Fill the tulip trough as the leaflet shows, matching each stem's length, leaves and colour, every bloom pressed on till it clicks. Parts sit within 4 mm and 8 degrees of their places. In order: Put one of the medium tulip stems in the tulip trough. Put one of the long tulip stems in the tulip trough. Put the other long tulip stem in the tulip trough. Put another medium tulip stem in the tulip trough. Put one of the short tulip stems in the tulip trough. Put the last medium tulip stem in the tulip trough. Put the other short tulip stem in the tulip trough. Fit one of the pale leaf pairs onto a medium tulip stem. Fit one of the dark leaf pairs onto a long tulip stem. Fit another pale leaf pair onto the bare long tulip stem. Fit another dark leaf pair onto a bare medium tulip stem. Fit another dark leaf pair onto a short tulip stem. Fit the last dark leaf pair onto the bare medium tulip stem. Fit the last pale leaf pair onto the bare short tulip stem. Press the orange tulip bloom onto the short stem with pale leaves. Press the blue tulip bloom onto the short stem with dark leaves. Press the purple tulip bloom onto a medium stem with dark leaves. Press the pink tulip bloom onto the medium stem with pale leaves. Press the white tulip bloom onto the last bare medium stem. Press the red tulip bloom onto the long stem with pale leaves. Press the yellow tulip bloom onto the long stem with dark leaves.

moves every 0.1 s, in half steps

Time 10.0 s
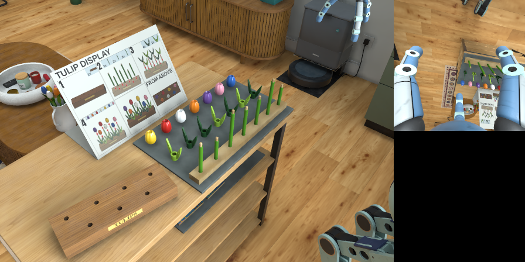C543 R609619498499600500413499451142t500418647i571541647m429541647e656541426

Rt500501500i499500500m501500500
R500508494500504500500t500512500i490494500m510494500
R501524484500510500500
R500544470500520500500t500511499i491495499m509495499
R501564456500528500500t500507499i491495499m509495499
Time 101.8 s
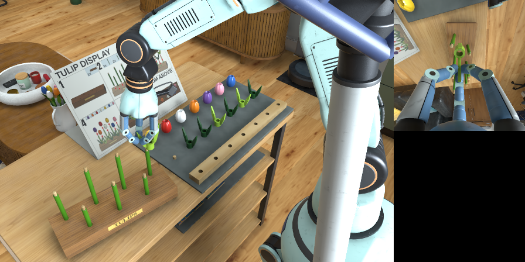C543 R460650405489599492511494401002t500490647i509506647m493504647e541548392

R482520523500498500500
R489520513500498500500
R496522506
R498526502
R500532500
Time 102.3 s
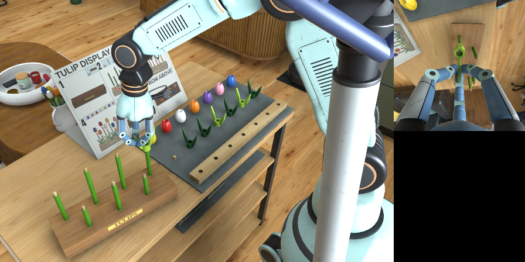C543 R457656409490599492513493401002t500490647i509506647m493504647e535551394

R502542500
R502562500
R500576500
R500578500
R502572500i494493496m503498498
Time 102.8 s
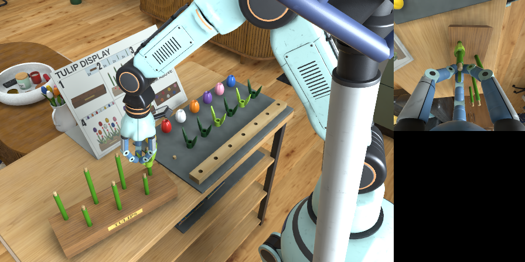C543 R457674409490599492513493401002t500490647i509506647m493504647e528557397

R502554500t501506497
R502532500t500505498i495494497
R500514500t500502499i498498499m501500499
R500504500t500499500i501501500m499501500
Rt500497500i503502500m497502500
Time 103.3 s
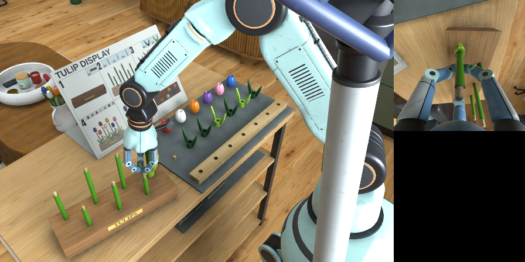C543 R457682409490599492513493401003t500489647i509506648m493504646e524560398

Rt500495500i505502500m495503500
Rt500494499i505502499m494503500
Rt500497499i503501499
hold
hold
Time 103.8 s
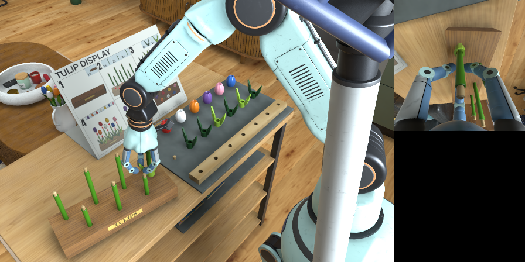C543 R457682409490599492513493401015t500484646i514508647m487507646e524560398

Ri500499500
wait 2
R500482500t500496500i504502500m496503500
R500458500
R500428500i503502500
R500410500
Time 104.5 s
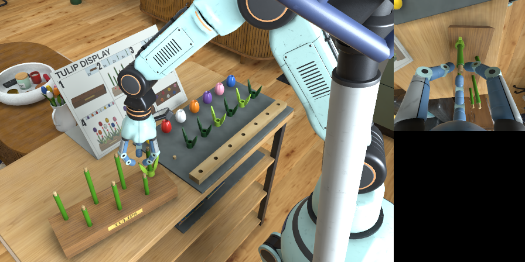C543 R457670409490599492513494401023t500480646i517510647m483510646e528556396

R502410504m499500500
R505426510500504500500
R513458523500516500500
R520488533498528500500
R523510540498534500500
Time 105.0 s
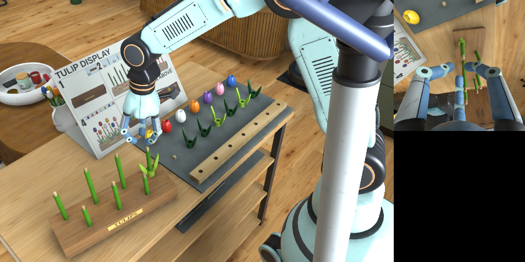C543 R460658415488599493498493400023t500480646i517510647m483510646e537550395

R525520542500536502500
R525522544500536502500
R525522542500536502500
R525524544500538502500
R525524542500538500500
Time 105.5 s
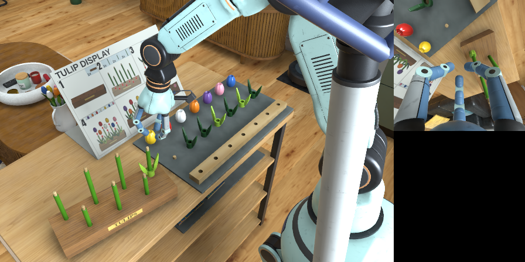C543 R467664427485599497464492407023t500480646i517510647m483510646e539550398

R525522544502538500500
R525522542502536502500
R527522542502538502500
R525522542500538502500
R525524542500538502500
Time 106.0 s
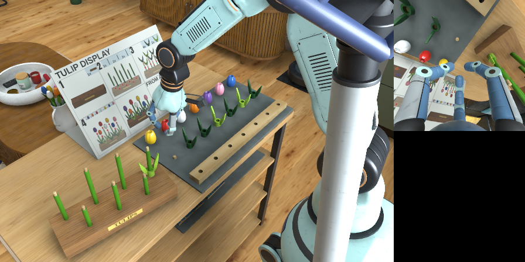C543 R474670439483599503433491426023t500480646i517510647m483510646e540551401

R525522544502536502500
R525522544502536500500
R525524542502538500500
R523524542502538502500
R523524540502536502500
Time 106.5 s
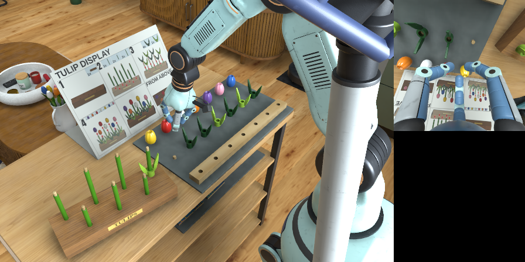C543 R481677451484598510412490454023t500480646i517510647m483510646e539554406

R524526538502532500500
R518526533502526500500
R513522523502516500500
R505516510
R502508502500500500500
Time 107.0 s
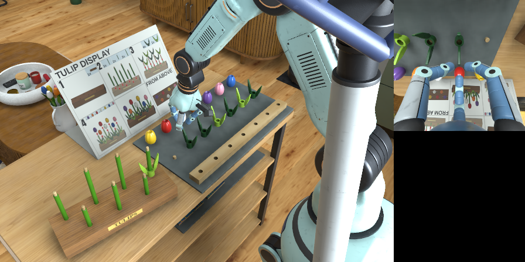C543 R484683458486598513406491469023t500480646i517510647m483510646e537557411

R502504500
hold
hold
hold
R500514500
R502528498500502500500i499500500
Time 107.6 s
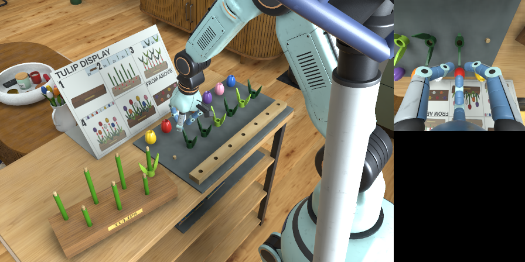C543 R484684458486598513406490468023t500480646i517510647m483510646e536557411

R504536498t500504499i495497498m505497498
R504536496t500504500i497498500m504498500
R504532496t500502499i497498499m503498499
R502522498t500501501i500500501m501500501
Rt500502499i497499499m502499499
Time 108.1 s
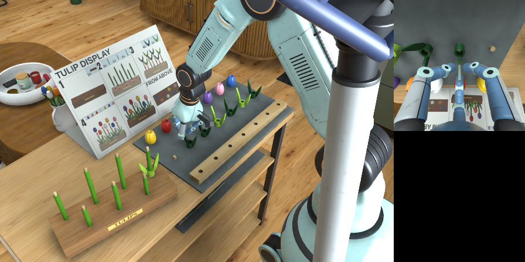C543 R485693457486598513405491469016t500483646i514508646m486508646e533561415

Rt500501501i500500501m500500501
R500500500t500502499i496498499m503498499
Rt500503501i498498501m502499501
Rt500504501i497498501m503498501
Ri497498501m503498501
